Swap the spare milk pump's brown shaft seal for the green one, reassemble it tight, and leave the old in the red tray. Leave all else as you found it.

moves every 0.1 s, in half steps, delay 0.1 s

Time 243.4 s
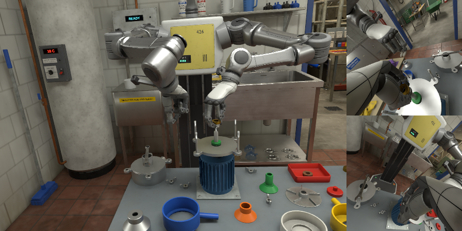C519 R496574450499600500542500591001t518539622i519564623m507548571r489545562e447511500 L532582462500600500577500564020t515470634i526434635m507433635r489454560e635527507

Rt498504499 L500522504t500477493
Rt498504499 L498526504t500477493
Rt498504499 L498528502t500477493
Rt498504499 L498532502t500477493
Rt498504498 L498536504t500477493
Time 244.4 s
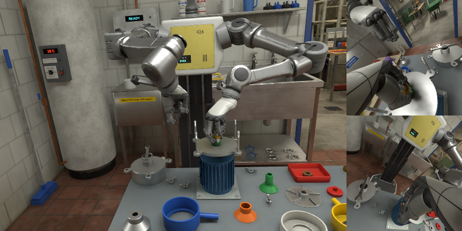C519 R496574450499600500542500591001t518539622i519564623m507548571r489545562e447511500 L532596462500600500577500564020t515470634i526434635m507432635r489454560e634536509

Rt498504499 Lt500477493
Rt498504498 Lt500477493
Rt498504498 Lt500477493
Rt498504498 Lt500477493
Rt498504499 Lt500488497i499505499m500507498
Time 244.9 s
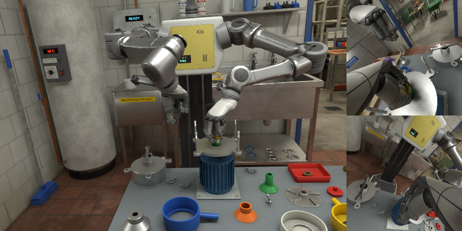C519 R496574450499600500543500591001t518539622i519564623m507548571r489545562e447511500 L532597462500600500577500564020t515470634i526434635m507433635r489454560e634537509

Rt498504499 Lt500499500i500501500m500501500
Rt498504499 Lt500501500i500499500m500499500
Rt498504499
Rt498504499 Lt500500499i500499500m500499500
Rt498504499 Lt500501500i500499500m500498501
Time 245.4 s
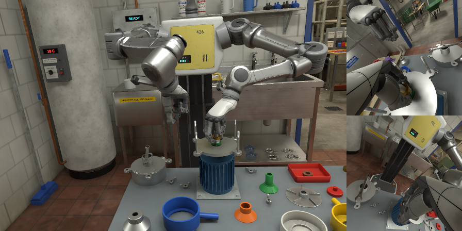C519 R496574450499600500542500591001t518539622i519564623m507548571r489545562e447511500 L532597462500600500577500564024t515472634i527433635m507431635r489454560e634537509

Rt498504499 Lt499504500i500494500m500494501
Rt498504498 Lt499508500i499489500m500489501r500502505
Rt498504498 L498502502t499509500i499487500m500483501r500501506
Rt498504498 Lt499506500m500490500r500501506
Rt498504499 L498498502t500502500m500497500r500501506
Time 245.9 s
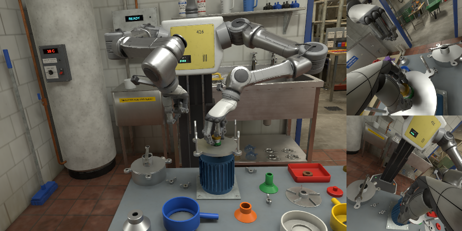C519 R496574450499600500542500591001t518539622i519564623m507548571r489545562e447511500 L532597462500600500577500564045t513480634i526420635m507418636r489455565e634537509

Rt498504499 Lr500501505
Rt498504499 Lt500499500m500502500
Rt498504499
Rt498504499 L498494502r500500501
Rt498504499 L498486502
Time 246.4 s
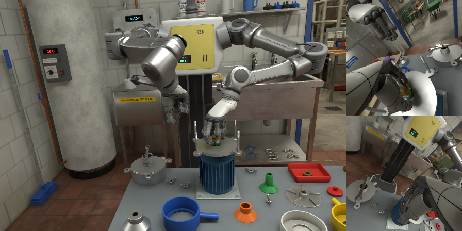C519 R496574450499600500542500591001t518539622i519564623m507548571r489545562e447511500 L532597462500600500577500564047t513481634i526418635m507418636r489456571e634537509

Rt498504499 L498474502
Rt498504498 L498462504
Rt498504498 L502452502
Rt498504498 L508450499
Rt498504499 L518458496
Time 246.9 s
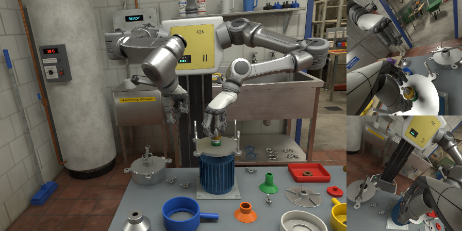C519 R496574450499600500542500591001t518539622i519564623m507548571r489545562e447511500 L532589462500600500577500564046t513481634i526418635m507418636r489456571e635533508

Rt498504499 L533472493
Rt498504499 L547488487
Rt498504499 L555502487
Rt498504499 L559512486
Rt498504499 L559518484
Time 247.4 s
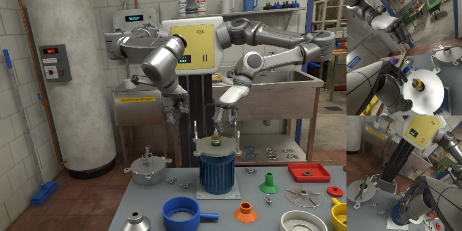C519 R496574450499600500543500591001t518539622i519564623m507548571r489545562e447511500 L543585459500600500577500564046t513481634i526418635m507418636r489456571e642526512

Rt498504499 L559520484
Rt498504498 L557520485e524486520
Rt498504498 L559522484
Rt498504498 L565526482
Rt498504499 L582540474m497503500
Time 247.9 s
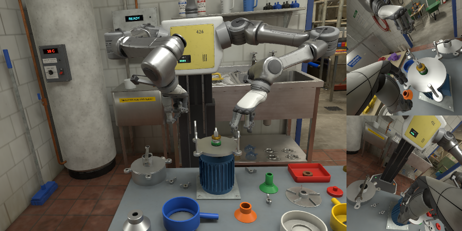C519 R495574451500600500543500590001t518539622i519564623m507548571r489545562e447511500 L556590456499600500578501562048t513481634i526418635m512414635r489456571e649523518

Rt498504499 L601550462m493508500
Rt498504499 L622560450m488514500
Rt498504499 L618566448
Rt498504499 L597560467m499500500
Rt498504499 L583554482
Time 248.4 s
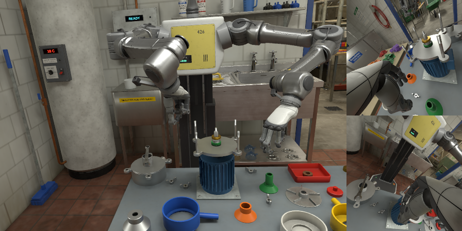C519 R497575449499600501542500591001t518539622i519564623m507548571r489545562e449511500 L581604447499600500577500563045t513481634i526418635m506420635r489456571e655522524

Rt498504499 L575556489e498510500
Rt498504498 L573564485498498498500m500499500e491516493
Rt498504498 L570576479e485530489
Rt498504498 L562588480
Rt498504499 L545586486
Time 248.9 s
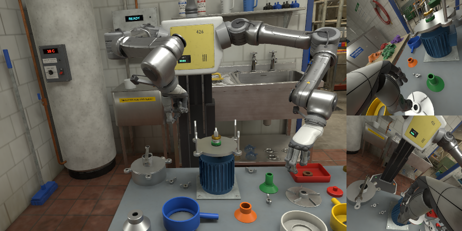C519 R496574451499600500543500590001t518539622i519564623m507548571r489545562e447511500 L600621442499600500577501564046t513480634i526418635m507418635r489456571e655525525

Rt498504499 L526574494
Rt498504499 L510552501
Rt498504499 L502528504
Rt498504499 L500510502
Rt498504499
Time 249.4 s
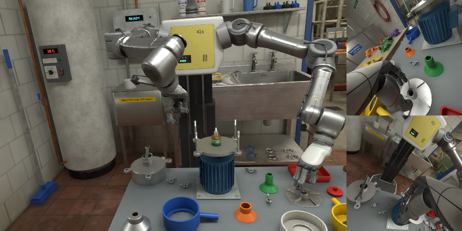C519 R496574451499600500542500591001t518539622i519564623m507548571r489545562e447511500 L606636440500600500577500564046t513480634i526418635m507418635r489456571e651536524

Rt498504499
Rt498504498
Rt498504498
Rt498504498
Rt498504499
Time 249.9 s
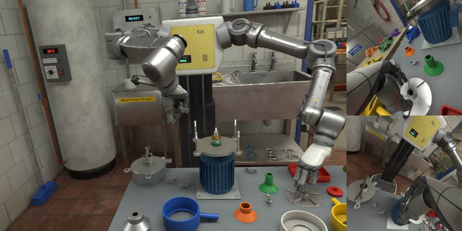C519 R496574450499600500542500591001t518539622i519564623m507548571r489545562e447511500 L606636440500600500577500564046t513480634i526418635m507418635r489456571e651537524

Rt498504499
Rt498504499 L498498502t500498500i500502500m500502500
Rt498504499 L496502502i500501500m500501500
Rt498504499 L494510503t501490499i499504500m500504499r500500498
Rt498504499 L494518503t500498500i500502500m500502500r500501500
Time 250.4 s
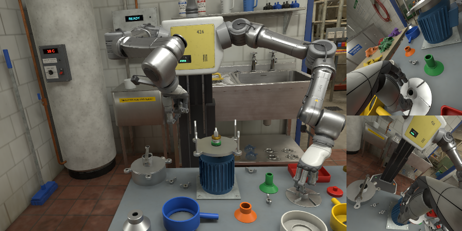C519 R496574450499600500542500591001t518539622i519564623m507548571r489545562e447511500 L606637440500600500577500564043t514479634i526419635m506419635r489456571e651537524

Rt498504499 L494526503t500493499i500504500m500504499r500500499
Rt498504498 L494526505t499503500i501500500m500500501r500500501
Rt498504498 L496524502m500499500
Rt498504498 L498518502i500499500
Rt498504499 L498512502
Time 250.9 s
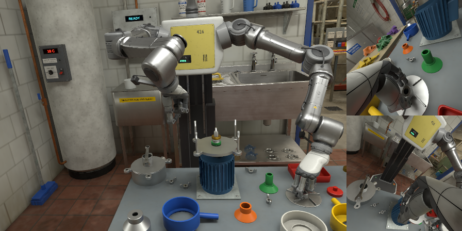C519 R496574450499600500542500591001t518539622i519564623m507548571r489545562e447511500 L605644440500600500577500564039t514476634i526422635m506421635r489457571e648542523

Rt498504499
Rt498504499
Rt498504499 L498498504
Rt498504499
Rt498504499 Lt500499500i500501500m501501500
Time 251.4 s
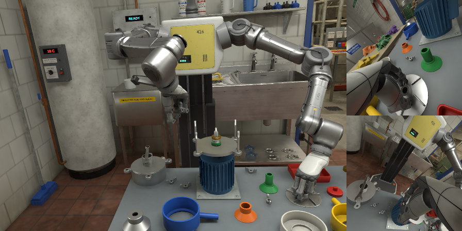C519 R496574450499600500543500591001t518539622i519564623m507548571r489545562e447511500 L605645440500600500577500564040t514477634i526422635m506421635r489457571e647543523

Rt498504499 Lt501495500i500505500m500504500
Rt498504499
Rt498504498 Li500505500m500505500
Rt498504498 Lt501497500i500505500m500505500
Rt498504498 Li500505500m500505500
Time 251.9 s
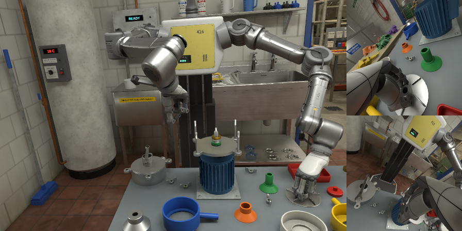C519 R496574450499600500542500591001t518539622i519564623m507548571r489545562e447511500 L605645440500600500577500564031t515473634i526426635m507425635r489457571e647543523

Rt498504499 Lt500501500i500506500m500505500
Rt498504499 Li500506500m500505500
Rt498504499 L498500502i500507499m500505500
Rt498504499 Li500506500m500505500
Rt498504499 Li500506500m500505500
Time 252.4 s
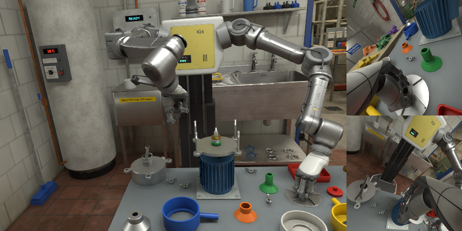C519 R496574451499600500542500591001t518539622i519564623m507548571r489545562e447511500 L605645440500600500577500564025t514475634i526434636m507433635r489457571e647543523

Rt498504499 Li499500500m500505500
Rt498504498 Lm500505500
Rt498504498 Lt500497500i499503499m500501500
Rt498504499 Lt501487498i499509498m500504498r500500499
Rt498504499 Lt502477495i499512497m500508496r500500497
